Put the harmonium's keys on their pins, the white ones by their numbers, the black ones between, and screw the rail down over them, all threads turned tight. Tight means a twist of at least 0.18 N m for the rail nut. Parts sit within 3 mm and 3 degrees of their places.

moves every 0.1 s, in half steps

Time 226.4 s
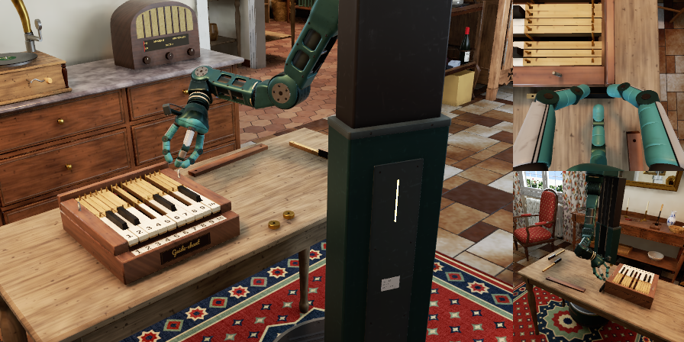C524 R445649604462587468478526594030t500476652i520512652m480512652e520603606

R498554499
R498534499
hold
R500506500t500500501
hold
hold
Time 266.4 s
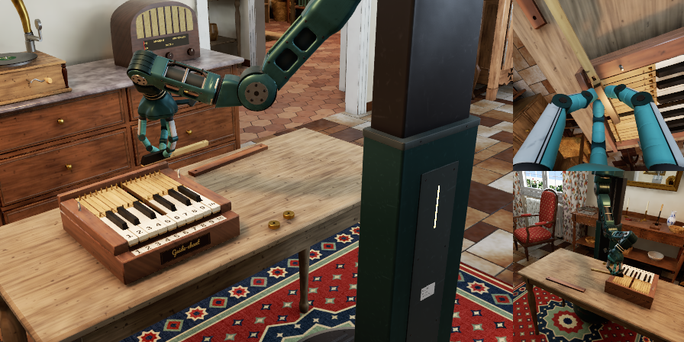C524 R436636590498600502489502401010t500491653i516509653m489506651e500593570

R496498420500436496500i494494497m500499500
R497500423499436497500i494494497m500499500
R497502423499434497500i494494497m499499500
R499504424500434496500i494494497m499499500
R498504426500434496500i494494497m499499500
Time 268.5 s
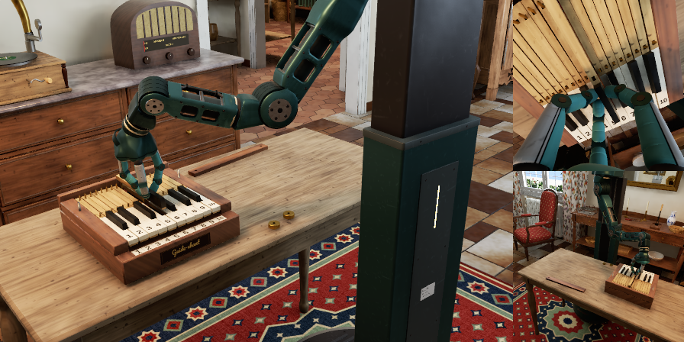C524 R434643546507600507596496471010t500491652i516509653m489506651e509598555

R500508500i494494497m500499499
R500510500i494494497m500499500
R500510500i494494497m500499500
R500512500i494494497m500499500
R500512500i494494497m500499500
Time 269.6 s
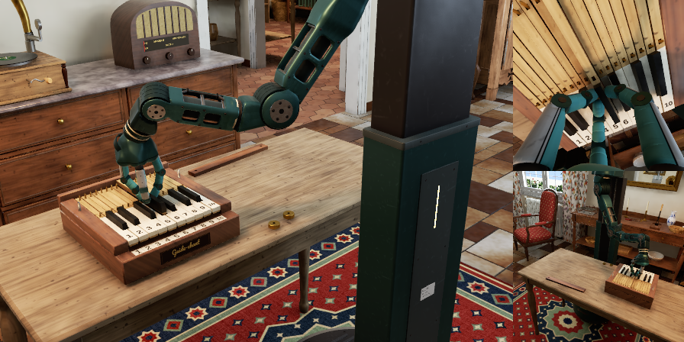C524 R434646546506600506596496471010t500491652i517510653m489506651e510598555

R500500500t500499500i501500500m499500500
Rt500499500i501501500m498501500
Rt500498500i501501500m498501500
Rt500497500i502501500m497502501
Rt500493500i504502500m494503501
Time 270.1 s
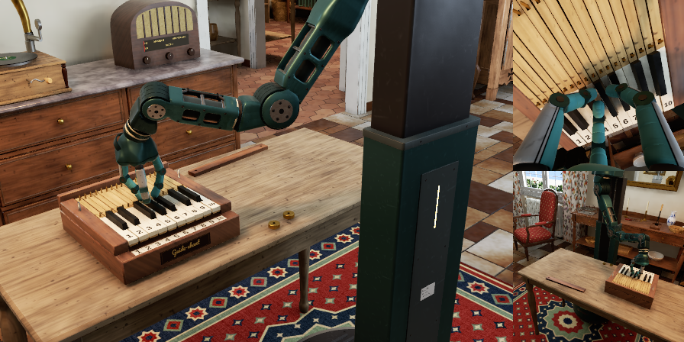C524 R434646546506600506596496471016t500488653i519511654m487508651e510598555

Rt500489500i505503499m492505501
Ri502501499m494503501
Rt500494500i500500499
Ri498499500
hold
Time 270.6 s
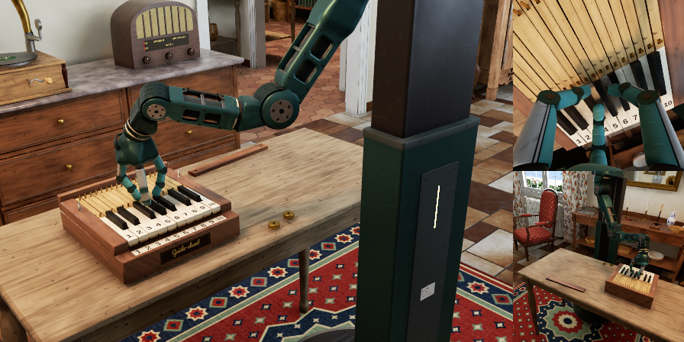C524 R434646546506600506596496471029t500478652i521512653m481511652e510598555

Rt500498500
R498500499t500498500
R500496500
R500490500t500498501
R500488500t500500501
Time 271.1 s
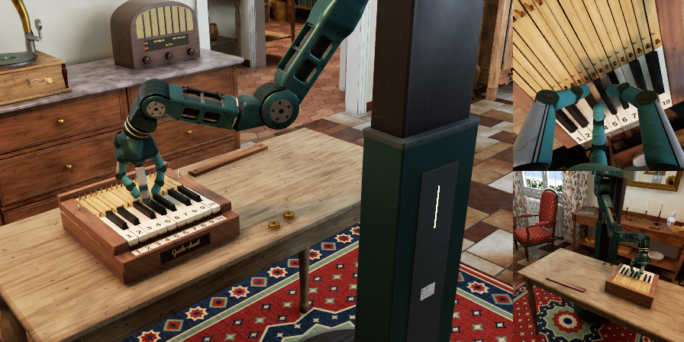C524 R434644546506600506596496471030t500476653i520512653m481511652e510598555

R500484500t500501500
R500482500
hold
R499498502
hold
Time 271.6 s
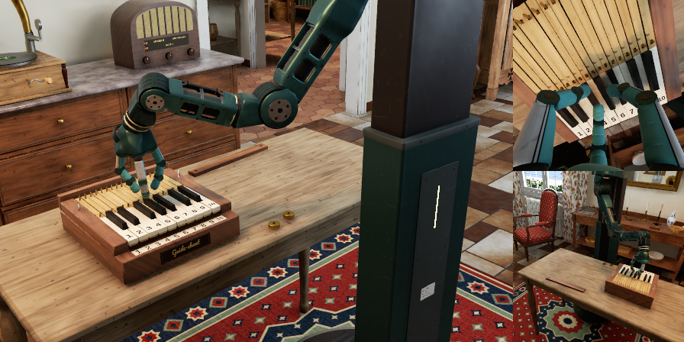C524 R434641546506600506596496471029t500477652i520512653m481511652e509598555

hold
R507498519498508504500t500497500i502501500m497502500
R514494540496518505500t500492500i507504500m492504500
R521492566495528506500t500487500i512507500m488507500
R526492584495534506500t500487500i512507500m488507500
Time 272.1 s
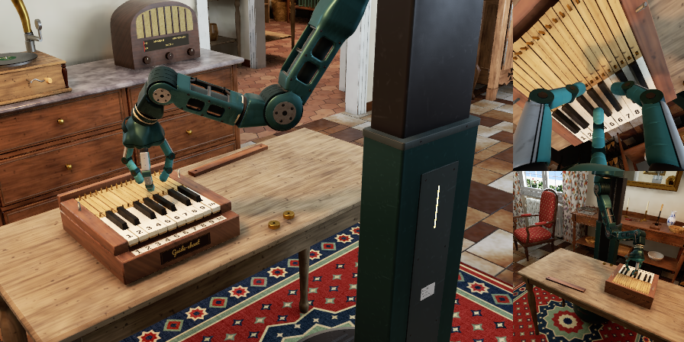C524 R437639556503600503590499457049t500467653i528516653m472516652e512600559

R533496598497538505500
R533500607498542504500
R535502610498544504500
R536504613497542501500
R536508613500542500500
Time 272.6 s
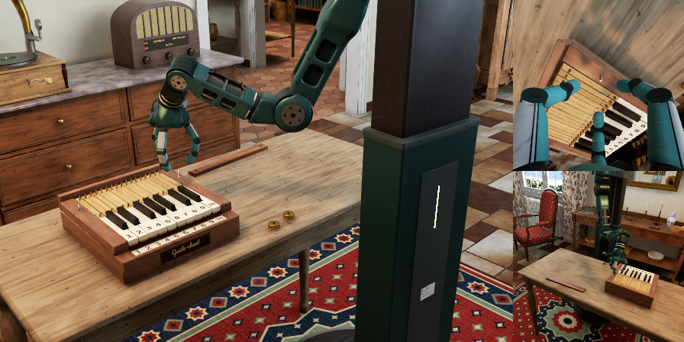C524 R446639585500600499568499427062t500461652i534520653m466520652e520605569

R536512613500542500500
R537518611500542500500
R537524611501540498500
R537528611503540499500
R535530610503540499500
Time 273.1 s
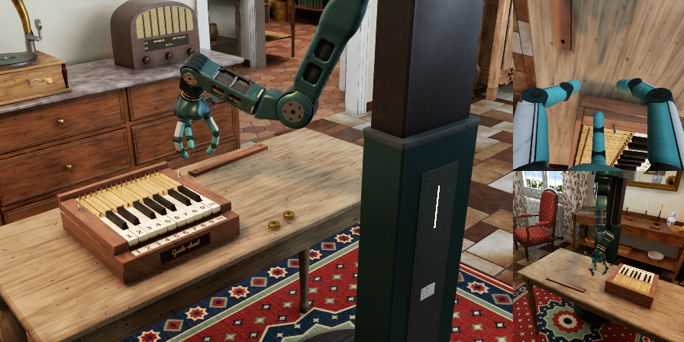C524 R457644614500600499536499407062t500461652i534520653m466520652e524606578

R536534609503540499500
R535534610503540499500
R536536609500540500500
R536536609502540501500
R536538604503540499500
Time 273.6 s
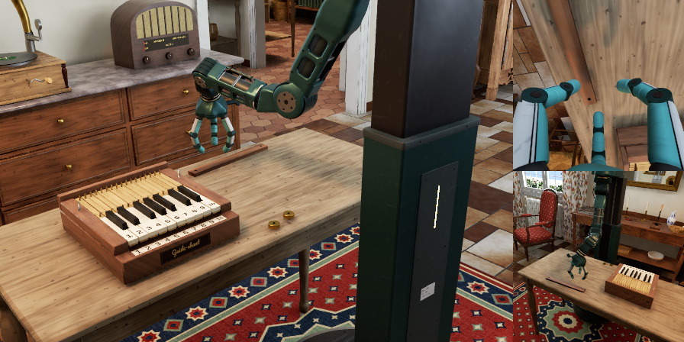C524 R467653643500600499499499400062t500461652i534520653m466520652e523604589

R533536596503536499500
R527532582502532501500
R521530566502526501500
R517524548500520500500
R513518533501514498500
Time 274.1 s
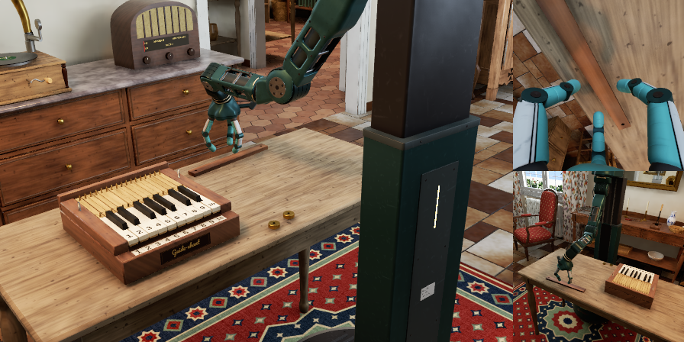C524 R474661661500600499475499403062t500461652i534520653m466520652e519598600

R505510518503508499500
R502506505
hold
R500502500500500500500
hold
R500504500
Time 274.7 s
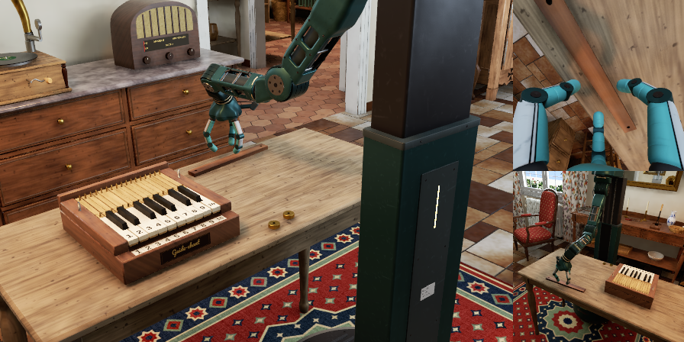C524 R474661662500600500473500404062t500461652i534520653m466520652e518597602

R500518500
R499532502
R497538501
R500534500
R500528500
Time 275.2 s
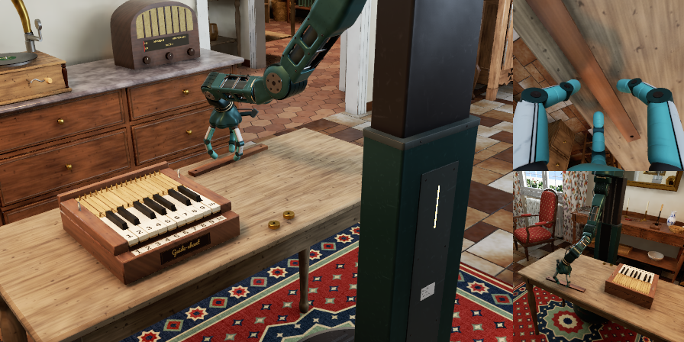C524 R474668662500600500473500404062t500461652i534520653m466520652e517596603

R499518502
R499510502
hold
R500504500
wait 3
Rt500505500i495497500m504498500
hold
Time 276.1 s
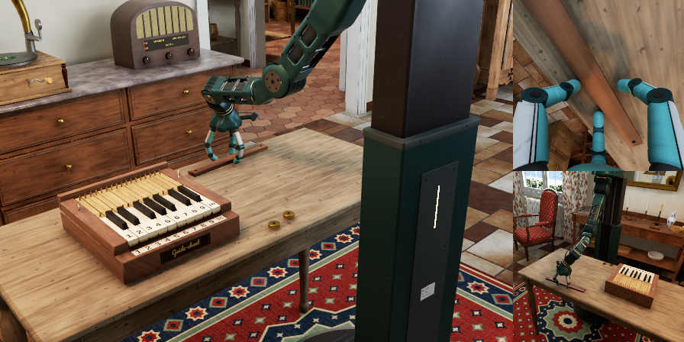C524 R474670663500600500473500404061t500462652i534520653m466519652e517595603

Rt500505500m504498500
Rt500505500i495497500m504498500
Rt500505500i495497500m504498500
Rt500505500m504498500
Rt500505500i495497500m504498500
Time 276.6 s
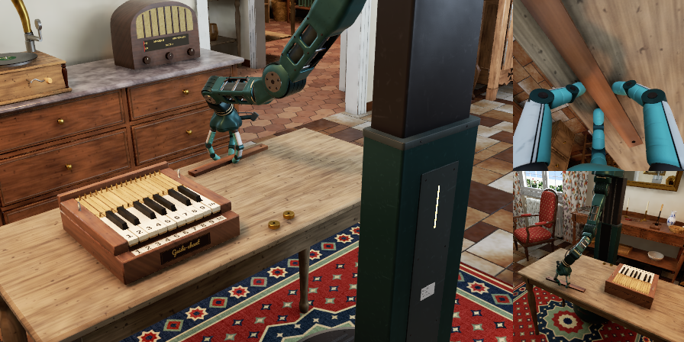C524 R474670663500600500473500404046t500470653i528516653m473516652e517595603

Rt500499500i499500500m504498500
Rm504498500
Rm504498500
Rm504497500
Rt500501500m505497500
Rt500501500m505497500
Rm506497500
Rm506496499
Rm507496499
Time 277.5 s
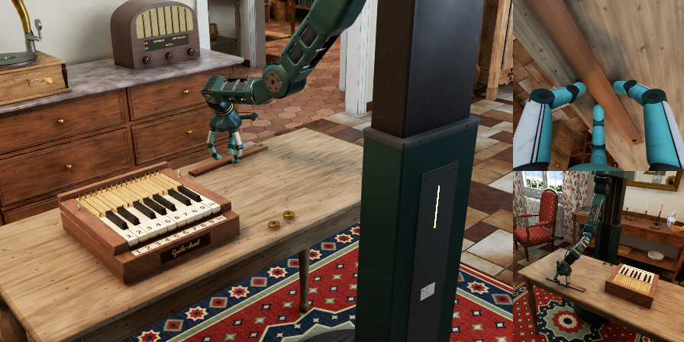C524 R474670663500600500473500404042t500470653i529517653m479512654e517595603

Rm504497499
Rt500504499i494496498m506496497
hold
hold
R500504500500500500500
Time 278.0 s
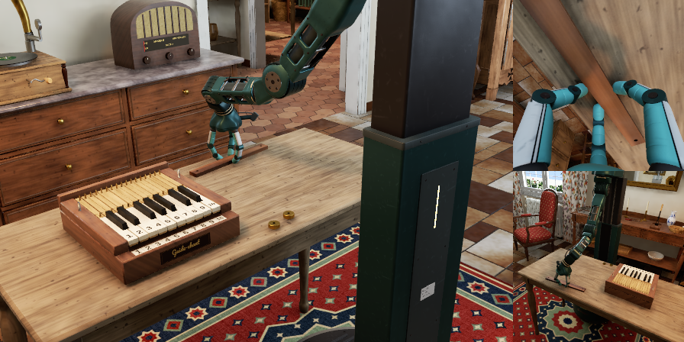C524 R474670662500600500473500404038t500473652i529516653m481511653e517595603

hold
R500502500
R500496500
R499486502
R499474502
R500466500
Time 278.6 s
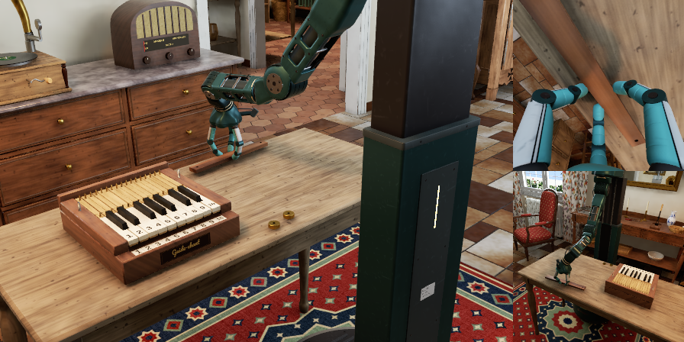C524 R474667663500600500473500404038t500473652i529517653m481511653e518596603

R500460500
R500462500
R500470500
R500482500
hold
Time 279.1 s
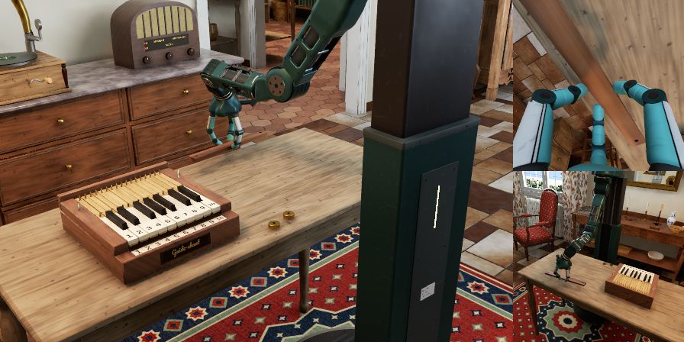C524 R474658662500600500473500404038t500473652i529517653m481511653e519597602

hold
hold
R499500502
hold
R500494500e499492502
R500482500e500478500
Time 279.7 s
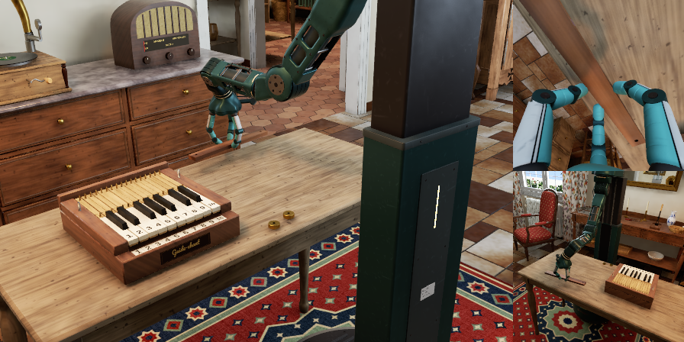C524 R474657663500600500473500404038t500473652i529517653m481511653e519597602

R500466500e500464500
R500454500e500458500
R500448500e500456500
R500450500e500456500
R500458500e500456500
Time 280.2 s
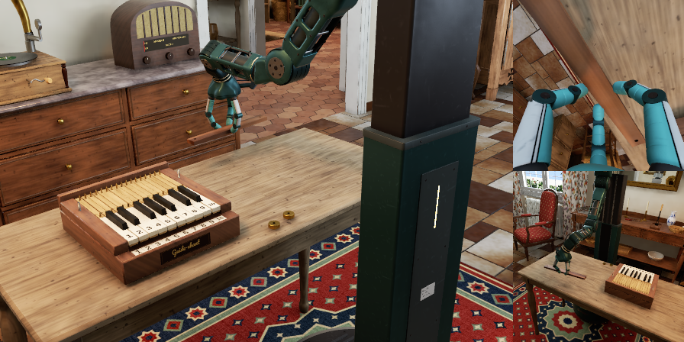C524 R474644663500600500473500404038t500473652i529517653m481511653e519586602

R500460500e500456500
R500462500e500456500
R500458500e500456500
R500458500e500456500
R500458500e499456502
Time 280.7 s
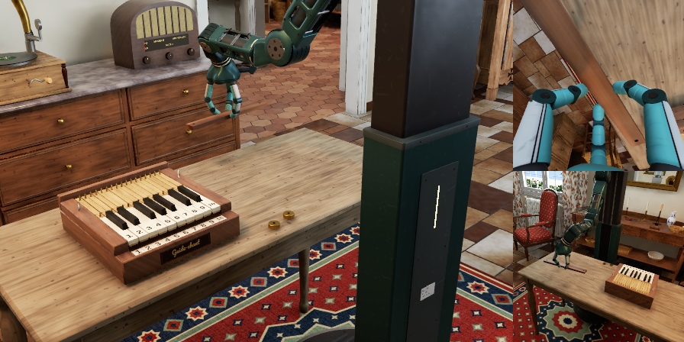C524 R474633663500600500473500404038t500473652i529517653m481511653e519575602

R500466500e499456502
R500476500e499460502
hold
hold
hold
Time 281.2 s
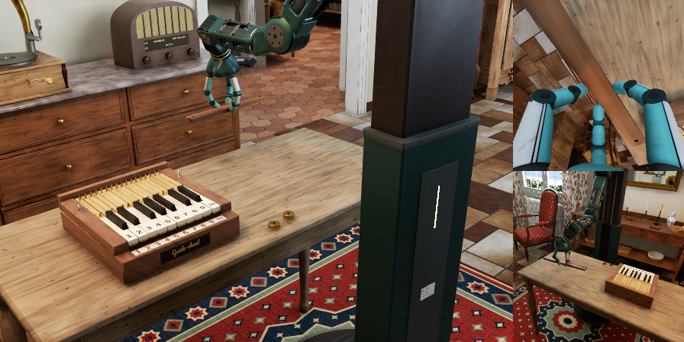C524 R474628663500600500473500404038t500473652i529517653m481511653e519567602

hold
hold
R520498501500508500500
R541498502500516500500
R564500505500522500500
R581502506500528500500
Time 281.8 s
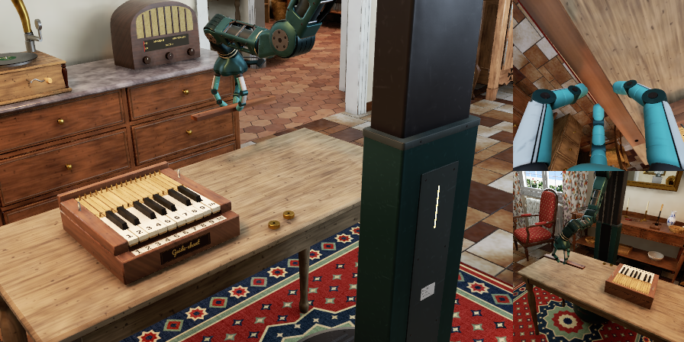C524 R480628663500600500465500406038t500473652i529517653m481511653e523570601

R598506505500532500500
R607508505500534500500
R610510507498534499500
R612512507499534497500
R613514506499534497500
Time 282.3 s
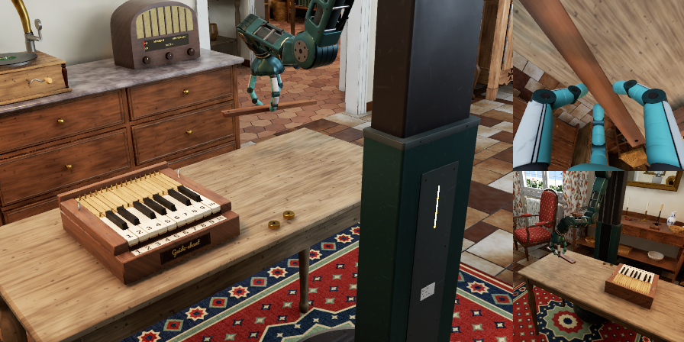C524 R510629664499600500437499422038t500473652i529517653m481511653e537576597

R611514505501534498500
R611514505500534500500
R611514505500534500500
R613514506499534497500
R610512507499532497500
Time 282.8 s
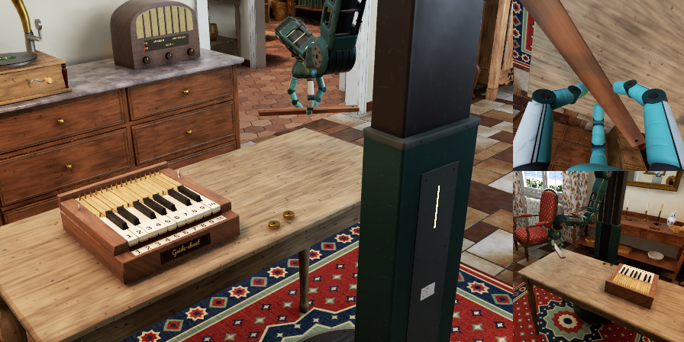C524 R540633665499600500416499446038t500473652i529517653m481511653e547579593

R613514506501532498500
R611514505501532498500
R609514504501532498500
R602510505501528498500
R587510504499522497500
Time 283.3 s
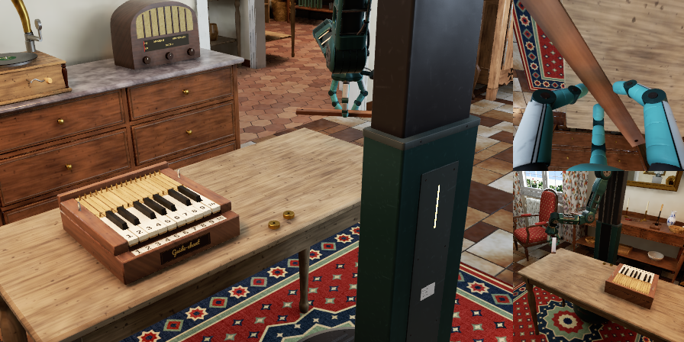C524 R569636666499600500404499472038t500473652i529517653m481511653e555579595

R572508504499518497500
R555508502501514498500
R539506501501510498500
R520502501
R506502501
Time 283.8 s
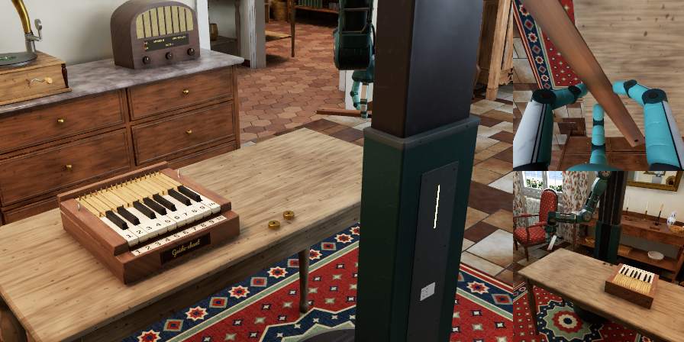C524 R582637666500600500401500483038t500473652i529517653m481511653e558578597

R500502500
hold
B499500500
B492500500
B481500500
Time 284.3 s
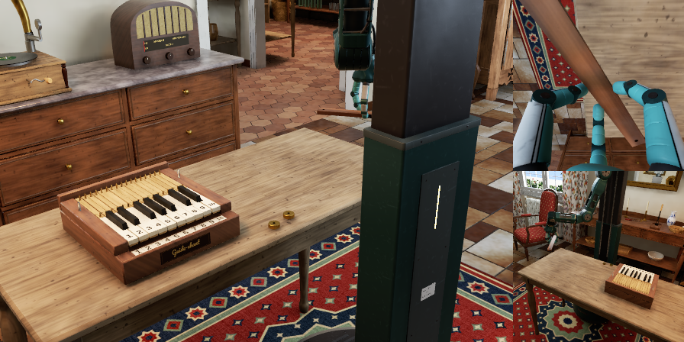C524 R582637666501600500401501483038t500473652i529517653m481511653e559578596

B475500501
B481500503
B492500504
B499500507
B501500512
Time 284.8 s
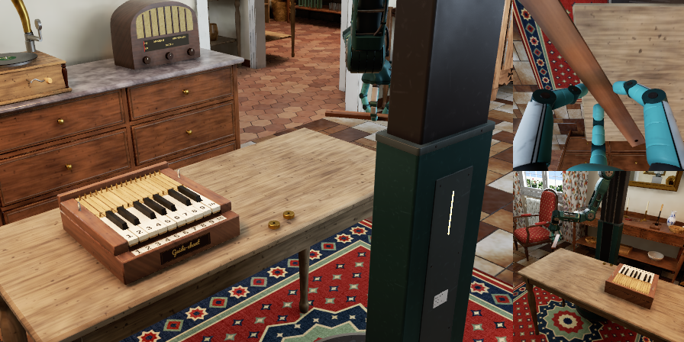C524 R587636658500600500402500482038t500473652i529517653m481511653e563578590

B501500518
B501500525
R503498493 B500500532
B499500539
B499500545
